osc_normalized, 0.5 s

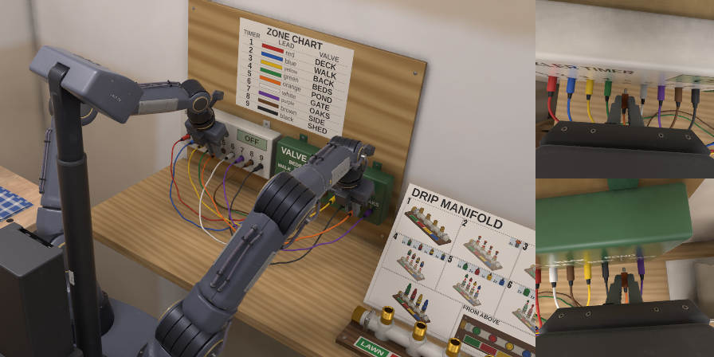R 602 -272 136, 43 0 -90, -1 -100 0, 11. L 603 169 136, 43 -1 -90, 0 -100 1, 11. Base. Camera -671 -812 1026, 73 46 -52, 57 -82 7

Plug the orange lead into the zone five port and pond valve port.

[0.086, 0.011, -0.014, 0.001, 0.000, 0.016, 1.00, 0.082, -0.007, -0.014, 0.018, 0.005, -0.003, 1.00, 0.000, 0.000, 0.000]
